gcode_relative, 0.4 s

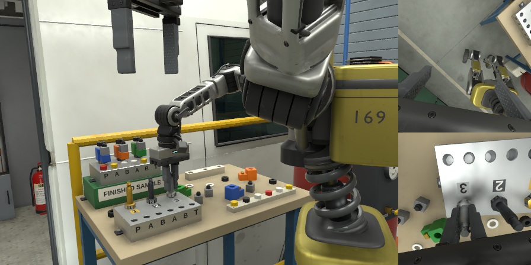R 412 -142 82, 1 0 -100, 44 90 0, 15. L 225 257 412, 0 0 -100, 0 -100 0, 110. Base. Camera 0 643 391, 37 -91 -17, -93 -37 -2

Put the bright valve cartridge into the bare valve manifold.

T1 G91 G1 X-0.4 Y-0.5 Z-0.2 A0.0 B0.0 C-49.5 S0.5
